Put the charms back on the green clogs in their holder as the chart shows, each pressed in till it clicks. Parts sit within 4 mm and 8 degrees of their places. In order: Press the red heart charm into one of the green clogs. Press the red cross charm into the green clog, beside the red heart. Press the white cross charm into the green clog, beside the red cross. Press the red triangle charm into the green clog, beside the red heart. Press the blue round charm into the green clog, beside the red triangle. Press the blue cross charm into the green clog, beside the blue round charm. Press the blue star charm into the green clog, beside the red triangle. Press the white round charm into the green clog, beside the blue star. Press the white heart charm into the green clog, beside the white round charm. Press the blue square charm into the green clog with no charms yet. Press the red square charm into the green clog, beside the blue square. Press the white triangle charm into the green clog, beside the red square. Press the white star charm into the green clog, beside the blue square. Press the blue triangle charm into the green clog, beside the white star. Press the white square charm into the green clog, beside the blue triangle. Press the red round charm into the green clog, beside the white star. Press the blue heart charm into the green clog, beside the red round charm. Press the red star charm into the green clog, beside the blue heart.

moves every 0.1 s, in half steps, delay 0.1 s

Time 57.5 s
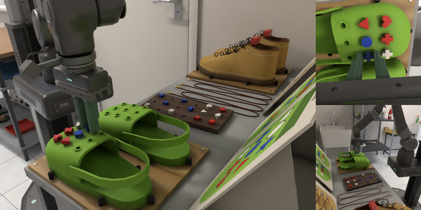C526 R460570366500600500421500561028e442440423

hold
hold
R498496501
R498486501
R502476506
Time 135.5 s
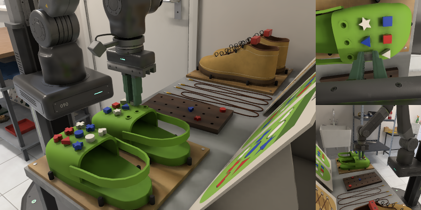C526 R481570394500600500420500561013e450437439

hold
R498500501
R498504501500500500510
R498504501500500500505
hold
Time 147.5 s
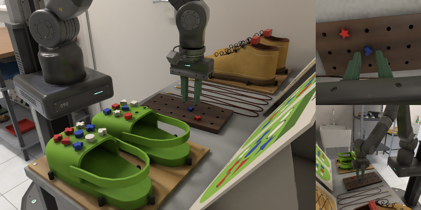C526 R519583419500600500416500554026e475448449

hold
hold
R497498499
hold
R496498501
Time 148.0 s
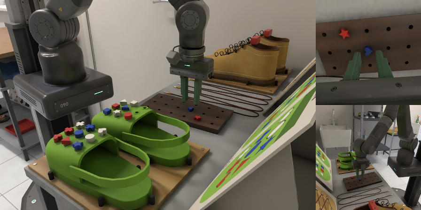C526 R519583419500600500416500554026e475448449

hold
hold
hold
R497516499
R497530499
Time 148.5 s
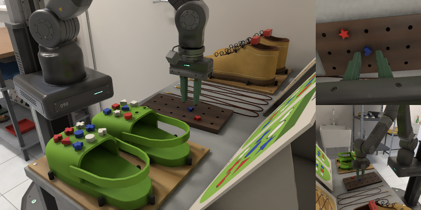C526 R519584419500600500416500554026e476449449

R500530500
R500518500
R498508501
hold
hold
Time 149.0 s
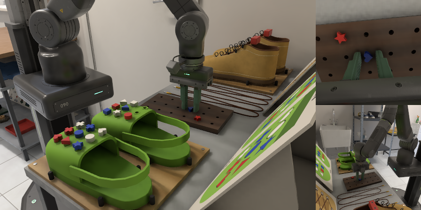C526 R519589419500600500416500554026e479451448

R497498499500500500474
hold
hold
hold
hold
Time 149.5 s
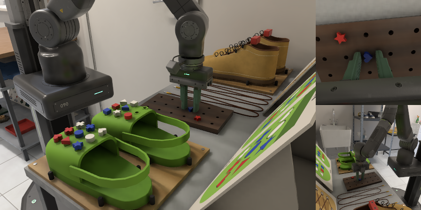C526 R519589419500600500416500554015e479451448

hold
R498496501
R498484501
R497470499
R491448494500502500500
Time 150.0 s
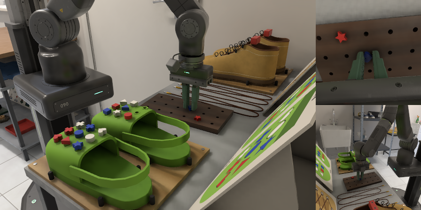C526 R519586419500600500416500554015e477449449

R483430485
R466420467500504500500
R450422449
R435434435500504500500
R426448429
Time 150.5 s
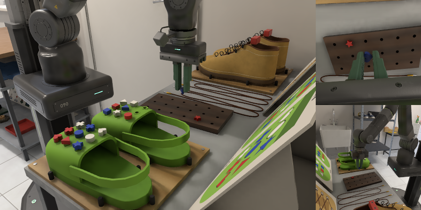C526 R509567408501600500418500557015e460439447

R421462425501504502500
R423474424
R424486425498504501500
R429496429
R441506443498504501500
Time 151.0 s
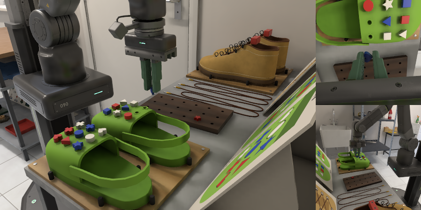C526 R489561388500600501420500560015e449436440

R458512458
R477510479
R491504494
R498500501
hold
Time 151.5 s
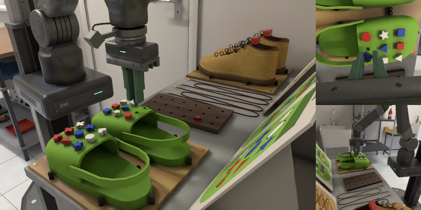C526 R483562382500600500421500561015e448437436

hold
hold
hold
R501498502
hold
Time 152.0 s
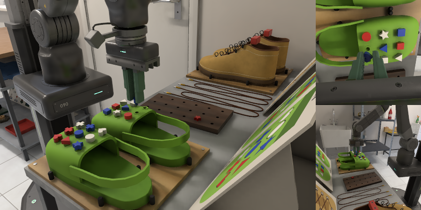C526 R483562383500600500421500561015e448437436

R499500503
hold
hold
R497514499
R496528498
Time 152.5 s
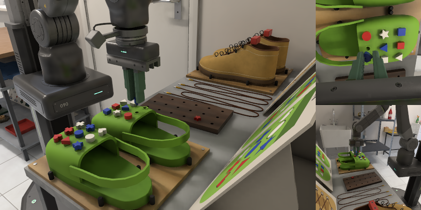C526 R483564383500600500421500561015e449437436

R496532498
R497526499
R498522501
R499518503
R499516503
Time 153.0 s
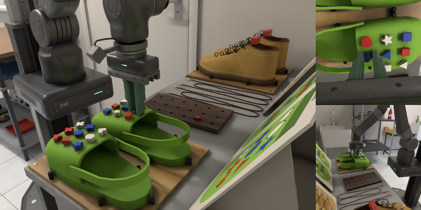C526 R483569382500600500420500561015e452440433

R499514503
R498504501
R498494501
R498492501
hold
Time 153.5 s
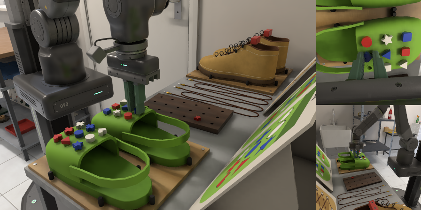C526 R483569382500600500421500561015e452440433

R499494503
hold
hold
R498502501
R498506501500500500510
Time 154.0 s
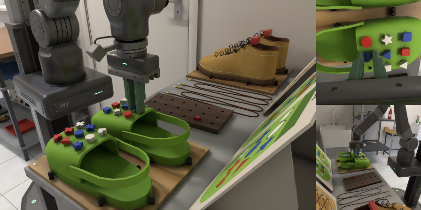C526 R483569382500600500421500561015e452439433

R498504501500500500505
hold
hold
R498498501
R498488501
